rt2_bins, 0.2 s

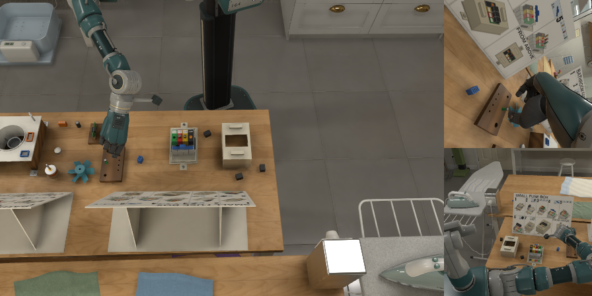R 423 -570 99, -7 -38 -92, 94 -33 6, 21, tips 15 22 124, 15 71 125, 6 44 73, -10 40 66, -22 40 59. Base. Camera 1096 -512 1172, -44 21 -87, 38 92 2

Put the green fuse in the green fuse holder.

0 126 106 113 128 128 128 200 128 128 128 128 128 128 128 128 129 128 128 128 128 128 128 128 128 128
